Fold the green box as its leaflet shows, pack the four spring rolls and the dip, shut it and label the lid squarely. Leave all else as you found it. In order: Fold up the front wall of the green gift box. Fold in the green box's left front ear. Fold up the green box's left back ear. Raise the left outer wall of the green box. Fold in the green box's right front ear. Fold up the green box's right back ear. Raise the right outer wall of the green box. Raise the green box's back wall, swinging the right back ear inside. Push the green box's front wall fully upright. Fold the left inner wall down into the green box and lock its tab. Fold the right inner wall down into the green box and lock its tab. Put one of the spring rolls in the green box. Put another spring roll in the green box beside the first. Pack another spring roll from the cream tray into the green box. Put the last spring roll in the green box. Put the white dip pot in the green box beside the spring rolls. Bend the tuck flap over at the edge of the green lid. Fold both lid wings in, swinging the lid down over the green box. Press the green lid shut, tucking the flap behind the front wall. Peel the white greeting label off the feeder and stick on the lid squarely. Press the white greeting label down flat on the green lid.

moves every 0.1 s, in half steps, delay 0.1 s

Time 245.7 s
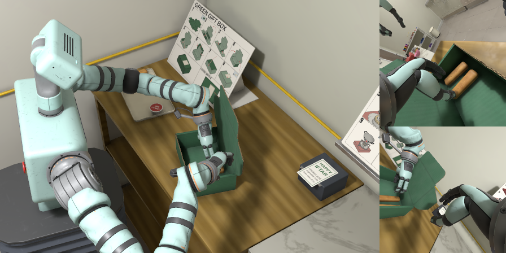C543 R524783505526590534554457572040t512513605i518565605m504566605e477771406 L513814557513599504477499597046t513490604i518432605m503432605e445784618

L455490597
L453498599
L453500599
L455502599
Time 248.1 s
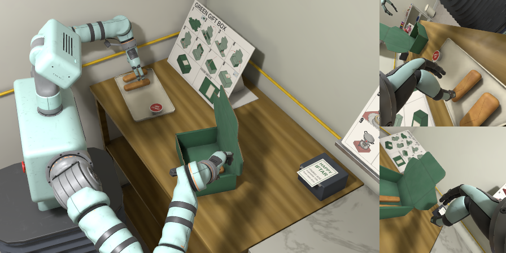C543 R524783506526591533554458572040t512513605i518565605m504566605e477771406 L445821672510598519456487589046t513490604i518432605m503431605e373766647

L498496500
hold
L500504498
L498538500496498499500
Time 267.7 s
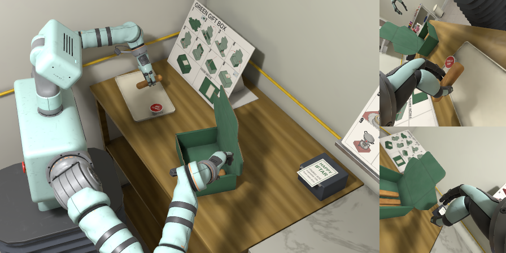C543 R524783506526591533554458572040t512513605i518566605m504566605e477772406 L462819651512598512453495588022t513478604i518444605m504444605e380770647

L549486405496508499500
L551486404498508498500
L551486404498508500500
L549486405498508500500
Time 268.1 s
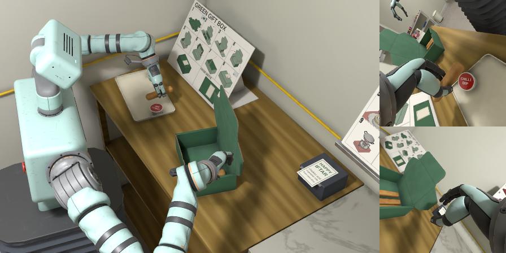C543 R524783505526591533554458572040t512513605i518566605m504566605e477772406 L473816631513599510458496591022t513478604i518444605m504444605e389773647

L550486407498508498500
L550486407496508499500
L550486407496508499500
L550486407498508498500t499493499i500506499
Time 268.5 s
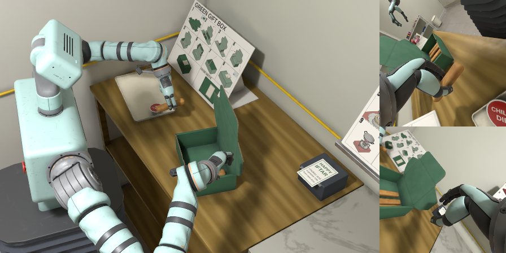C543 R524783505526591533554458572040t512513605i518566605m504566605e477771406 L484814610513599508463497593022t513478604i518444605m504444605e404777644

L552488408498508498500
L554490412498508500500
L559492413498510500500
L561494415498510498500
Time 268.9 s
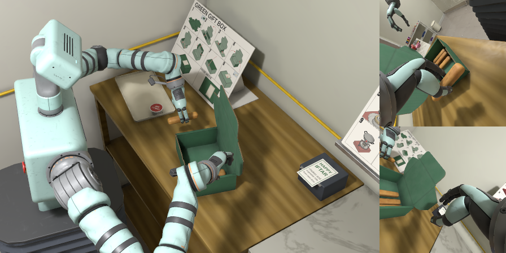C543 R524783505526591533554458572040t512513605i518565605m504566605e477771406 L496813590513599506469498595021t512478604i518445606m504444605e423780637

L561498417498508498500t502493498
L549522431498508498500e562526443
L536554449e536542446
L520582472500502498500
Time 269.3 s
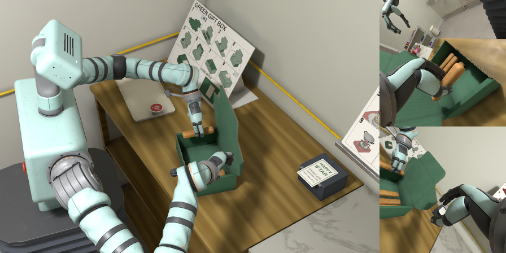C543 R524783505526591534554458572040t512513605i518566605m504566605e477771406 L509816574513599504476500597021t512478604i518444606m504444605e436785626

L505596491
L496578503
L494546503
L497520494
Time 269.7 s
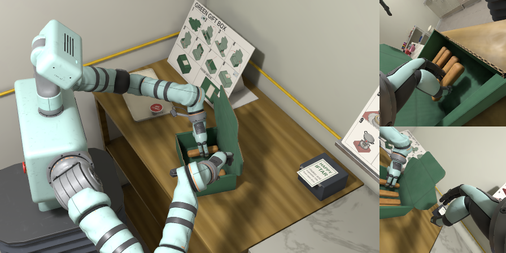C543 R524783505526591534554458572040t512513605i518566605m504566605e477771406 L510834571513599504476500597021t512478604i518444606m504444605e435793620

L501504484
L505500479
L505504479
L502504486
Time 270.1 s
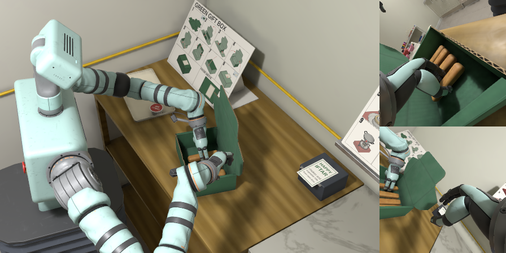C543 R524783505526591534554457572040t512513605i518565605m504566605e477771406 L511835568514599504476500597021t513478604i518445606m504445605e436794618

hold
hold
hold
Lm500501500
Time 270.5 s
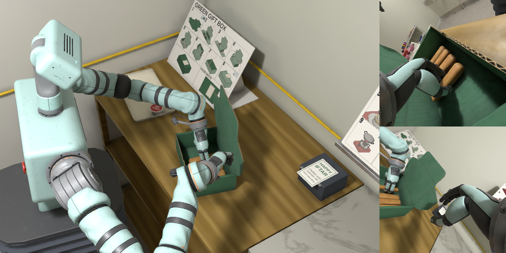C543 R524783505526591534554458572040t512513605i518565605m504566605e477772406 L512836566514599503476500597021t513478604i518445606m504445605e436794618

L496498503t500497499i500502499
L496496503t500501500i500499500m500499500
Lt500501500
L498494502t500502500i500498500m500498500
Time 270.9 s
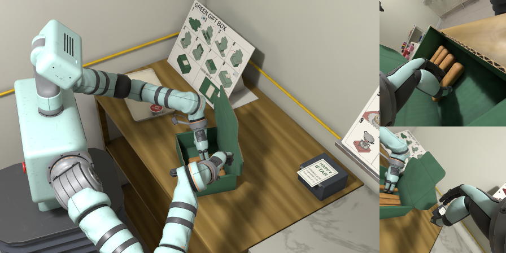C543 R524783505526591534554458572040t512513605i518565605m504566605e477771406 L512836567514599504476500597023t513479604i518444606m504444605e436794618

L498488502t500502500i500498500m500497500
L496452501t500504500i500496500m500496500
L496414503t500509500i500489500m500490500
L494400511498496500500t500514500i500485499m500486500
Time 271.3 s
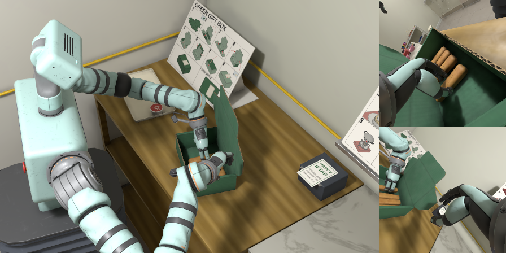C543 R524783505526591534554458572040t512513605i518565605m504566605e477771406 L511829567514599504476500597029t512482604i518440606m504441605e438790621

L486406525498490502500t500518500i500482499m500482500
L474438553496480503500t500515500i500486499m500485500
L462474579495468505500t500509500i500491500
L456492590495464505500e427498550
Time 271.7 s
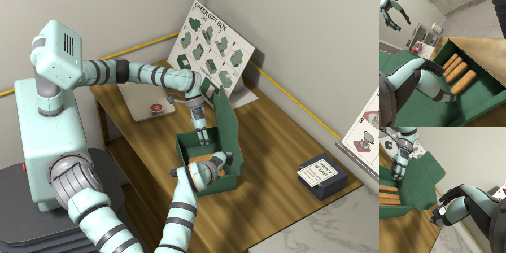C543 R524783505526590534554457572040t512513605i518566605m504566605e477771406 L508813575512599504465501594066t512500604i518421605m504422605e431782631

L454498593495464505500e422498545
L456500590495462505500e422492541
L454500589497462505500e419484538
L447504588497466505500e416484532
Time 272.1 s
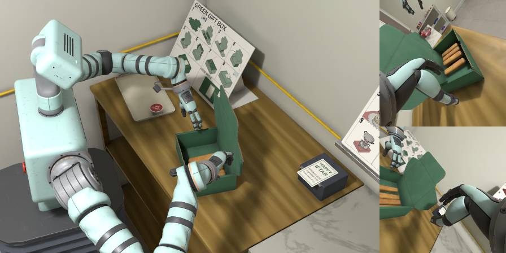C543 R524783505526591534554457572040t512513605i518565605m504566605e477772406 L498813595508600502440503580071t512502604i518419605m504419605e413781641

L439510587497468505500e413484526
L432516582497472505500
L430520578499474504500
L429522576498476502500
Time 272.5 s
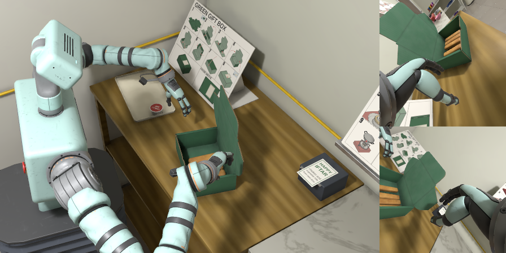C543 R524783505526591534554457572040t512513605i518565605m504566605e477772406 L485816614504600501423503563071t512502604i518419605m504419605e393776646

L427522577498476502500
L427522577499476504500
L432520570497478505500e432482493
L458512543498486502500e461490494
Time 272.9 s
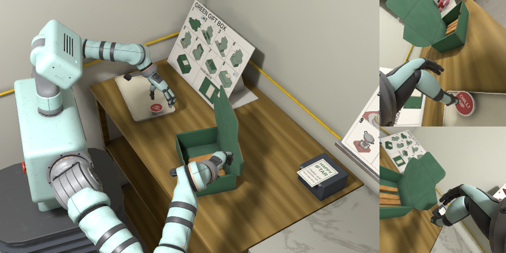C543 R524783505526591534554457572040t512513605i518565605m504566605e477772406 L469822631502600500412502548071t512502604i518419605m504419605e375771646

Le489498498
hold
hold
L503528495
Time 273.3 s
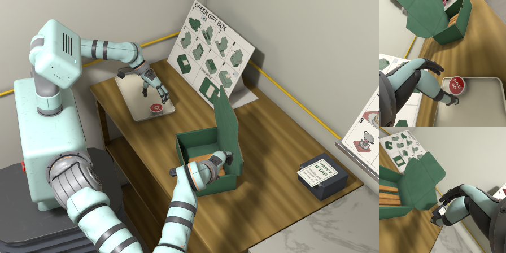C543 R524783505526591534554458572040t512513605i518565605m504566605e477772406 L466823635502600499410502544071t512502604i518419605m504419605e373770645

L505556493
L503548493
L499528496
L500518498
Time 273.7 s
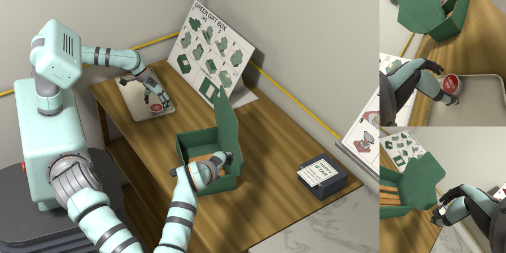C543 R524783506526591533554458572040t512513605i518565605m504566605e477772406 L467832634501600499410502545071t512502604i518419605m504419605e375777643

L498516498
L498508498
hold
hold
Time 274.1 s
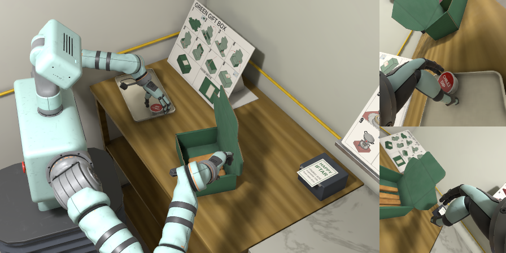C543 R524783505526591533554458572040t512513605i518566605m504566605e477772406 L467835634502600499410502545071t512502604i518419605m504419605e375779643

Lt500496500i499504500m500503500
Lt500494500i499506500m500505500
Lt500494500m500505500
Lt500494500i500505500m500505500
Lt500494500i500506500m500505500
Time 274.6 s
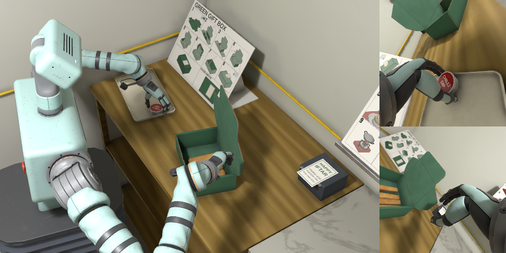C543 R524783505526591534554458572040t512513605i518566605m504566605e477772406 L467835634502600499410502545059t512496604i517425605m504425605e375779643

Lt500494500m500505500
Lt500495500i500505500m500505500
Lt500495500i500505500m500505500
Lt501500500i500502500m500505500
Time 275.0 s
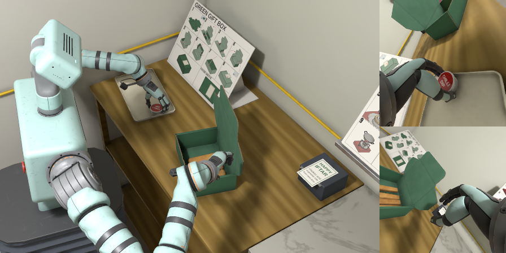C543 R524783505526591534554458572040t512513605i518566605m504566605e477772406 L467835634502600499410502545048t512491604i517430605m504430605e375779643

Lt500501500i501500500m500505500
Lt500496500i500502500m499500500
Lt500490500i500505500
Lm500499500
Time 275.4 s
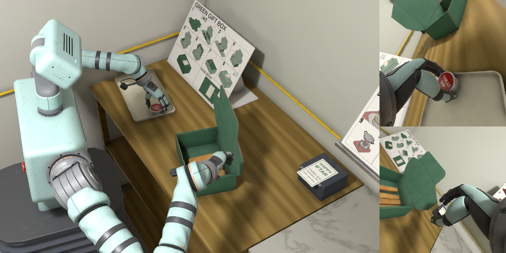C543 R524783505526591534554458572040t512513605i518566605m504566605e477772406 L467835634502600499410502545047t513491604i518431605m503431605e375779643

Lm501502500
Lt500494500m501503500
hold
Lt500494499
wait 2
L498498500
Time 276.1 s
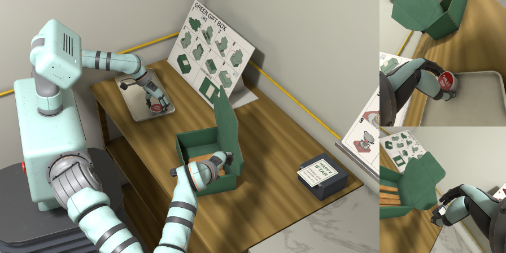C543 R524783505526591534554458572040t512513605i518565605m504566605e477772406 L467835634502600499410502545046t512490604i518431605m504431605e375779643

hold
hold
R512474514509510505500t500502500i500498500m500497500 L500454498
R529452530518522511500t501504500i500497500m500499500 L505414491500498500500
R534444537520526513500t501513498i500492499m500496499 L521418468500490500500
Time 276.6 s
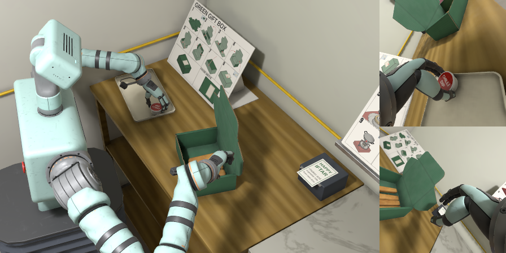C543 R526779508525590536559456567038t512514605i517565605m504565605e481772410 L467829633502600499410502544046t512490604i518431605m504431606e375773645

R534442537520526511500t500502500i500498500m500499500 L540438445500482500500
R534442535520526511500t500498500i500501500 L553458430500476500500e552510506
R534444535520526511500 L558472422500472500500
R532444537520526511500 L559478417500472498500
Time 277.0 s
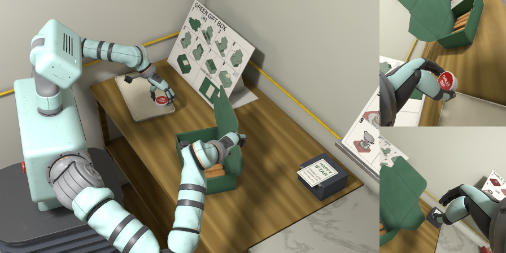C543 R535766518525586545577454544034t513517604i518562605m504564605e491772422 L478817619501600500404501528046t512490604i518431605m504431606e385773647

R529444540520524511500 L557478418498472498500
R517452556518522509500 L558480420498472498500
R506464576513516508500 L560482419500474498500
R492480588509508505500 L559484417500474498500e605542459
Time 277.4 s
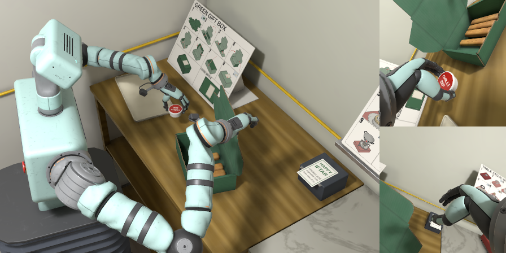C543 R540757528526582551586456527035t513516604i518563605m504564605e500770438 L490814604502600500401501510046t512490604i518431605m504431606e405781642

R479494593 L559488417498476500500e605538450
R473500594 L557492418498478500500
R473500594500500498500 L556502422500480498500
R476508587 L543532438500484498500
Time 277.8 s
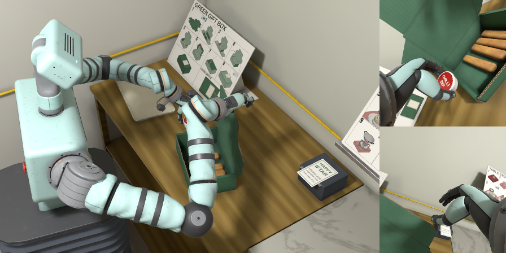C543 R536756549526581553587457524035t513515604i518563605m504564605e504769459 L503813586501600500400501492046t512490604i518431605m504431606e427788630

R478516577 L526564459500488500500
R483512545 L511586480
L501592496
L496564501
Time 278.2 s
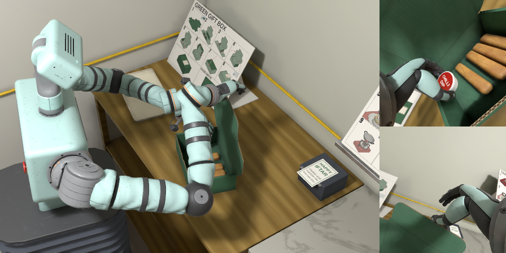C543 R533759563526581552587456524035t513515604i518563605m504564605e504771468 L509828578501600501401501485046t512490604i518431605m504431606e429796622

R499496496 L494532501
L496516501
L498514500
hold
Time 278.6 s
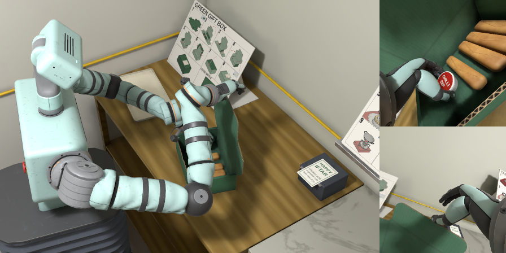C543 R533759562526581553587456524035t513515604i518563605m504564605e504771468 L509836578501600500401501485046t512490604i518431605m504431606e427798622

hold
L498500500
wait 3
R496496499
hold
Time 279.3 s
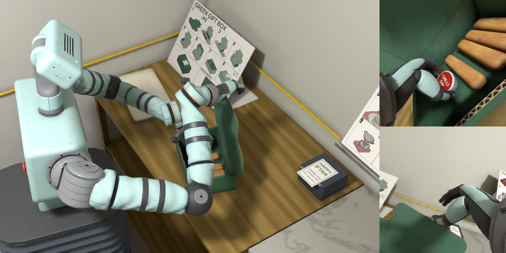C543 R533759562526581553587456524035t513515604i518563605m504564605e504771468 L509836578501600500401501486045t512489604i518432605m504432605e427798622

hold
R498496498
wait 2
R498514498500502500500 Lt500497500i500502500m500501500
R498530498 L498498500t501500500i500501500m500501500
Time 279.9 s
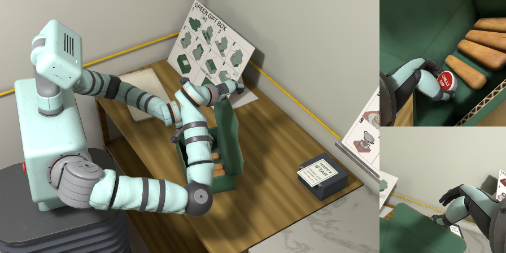C543 R533760562526581553587456524035t513515604i518563605m504564605e504772468 L509836579501600500401501486045t512489604i518432605m504432606e427798622

R498536498 L498496500t500501500i500499500m500499500
R498536498500500502500 Lt500502500i500498500m500498500
R498536498499500506500 L498496498t500502500i500497500m500497500
R498534498497500507500 L498494498t500503500i500497500m500496500
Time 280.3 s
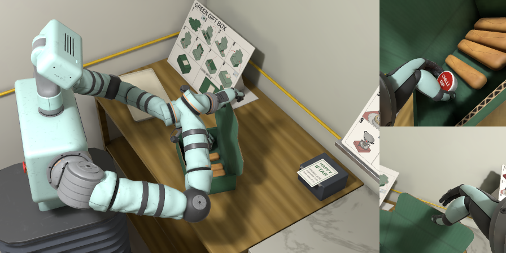C543 R533769562525582552588458524035t513515604i518563605m504564605e502777467 L509836579501600500401501485049t513492604i518430605m504430606e427798622

R498520498499500504500 Lt500504500i500497500
Lt500503500
hold
hold
Rt500505500i500495500m500495500 L498466498
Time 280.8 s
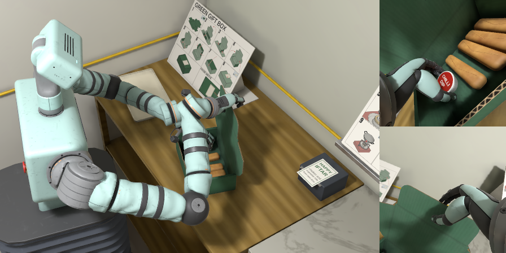C543 R533772562523582552589460524035t513515604i518563605m504564605e501778466 L509836579501600500401501485055t513495604i518427605m504427606e427798622

L498436498
Rm500495500 L498424498
Rt500504500i500495500m500495500 L498426498500500498500
Rt500504500i500495500m500495500 L494436503492506491500
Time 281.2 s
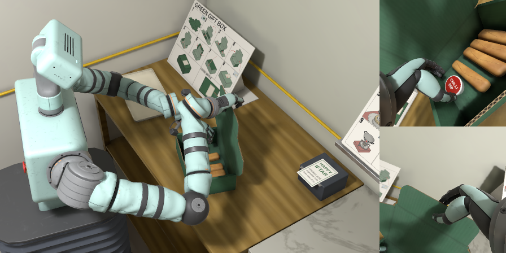C543 R533772562523582552588460524026t513520604i517558605m504558605e501778466 L509823578502600500401502486056t513495604i518427605m504427606e430794624

Rm500495500 L493446507487512482500
Rt500504500i500495500m500495500 L487462510482516477500
Rt500504500i500495500m500495500 L486478512479516473500e440500532
Rt500504500i500495500m500495500 L488486512479516473500
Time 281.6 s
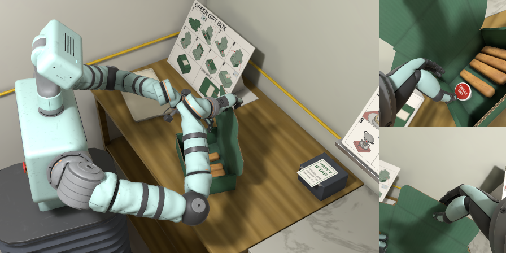C543 R533772562523582552588460524016t513524604i517553605m504552605e501778466 L507813580515598489401514494056t513495604i518427605m504427606e420793631

Rt500504500i500495500m500495500 L488492512479518473500
Rt500504500i500495500m500495500 L487494510479518473500
Rt500504500i500495500m500495500 L487496510479518473500
Rt500505500i500494500m500495500 L487498510479518473500
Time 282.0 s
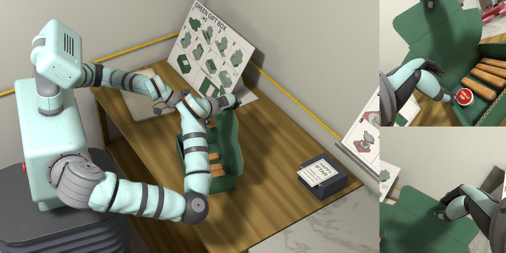C543 R533772562523582552588460524006t513528604i517547606m504547605e501778466 L506812582532590471406534503056t513495604i518427605m504427606e407794635

Rt500505500m500496500 L489496510479518471500
Rt500505498i500496498m500499499 L489496510479518471500
Rt501516493i499488494m500496497 L489498508479518473500
Rt503526487i498483490m500493495 L491506508480516475500
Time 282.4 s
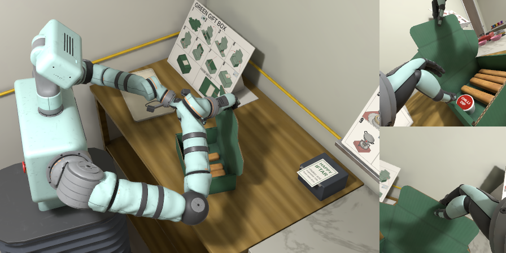C543 R532772562523582552589460524001t513530605i518544606m504543605e501778466 L504811584544577453416554509056t513495604i518427605m504427606e399788640

Rt503528486i498482491 L493514509482512477500
Ri498482491m500493496 L495516509490506486500
L496512501
Ri498481490 L497512496
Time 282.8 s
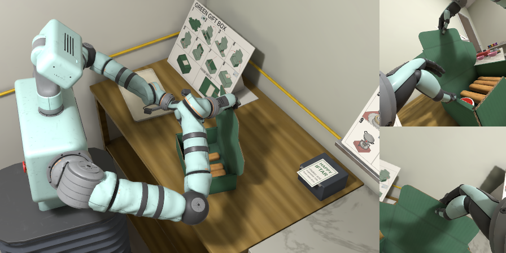C543 R533772562523582552589460524000t514533604i518544605m503542604e501778466 L503814586550565442425565508055t514494604i518427605m504427606e402778644

L499514494
hold
L503508491t496508501
Lt496510501
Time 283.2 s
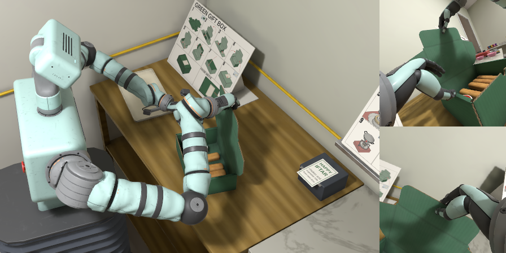C543 R532772562523582552589460524000t513533604i517543605m502542604e501778466 L502816587549565442424565509049t516488604i518427605m504427606e403777645

Lt495511501
Lt494513500
Lt494514499
R503496495 Lt493515499
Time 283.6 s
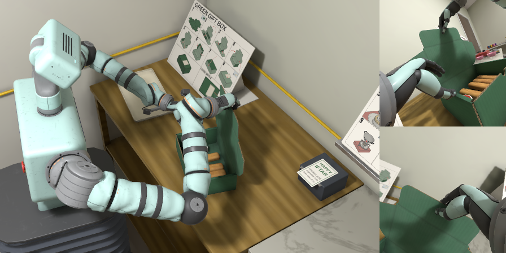C543 R532772562523582552589460524000t513533604i517543605m502542604e501778466 L502815587549565442424565509049t515488605i518427605m504427606e403777645

R505494493 Lt493516498
R503494493 Lt492517498
Lt492519498
Lt491519498
Lt491520497
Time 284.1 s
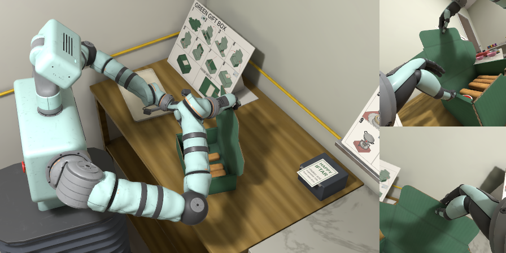C543 R533772562523582552589460524000t513533604i517543605m502541604e501778466 L502815587549565442424565508050t515490605i518427605m504427606e403777645

R493496493503502491500 Lt491521497
R478498489506502477500t502525487m502492496e493516485 Lt490522496
R467500487509500468500 Lt490522496
R467502487509500466500
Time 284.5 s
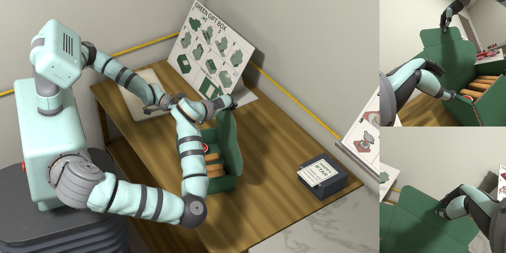C543 R529772561535576555582447522000t513533604i517544605m503541604e500781463 L502815586549565442424565508051t514491605i518427605m504427606e403777645

R472504490508500464500
R481506493510500464500 Lt490521495
R489510494510500464500
R495514495510500464500e490514477 L501512494t490520495
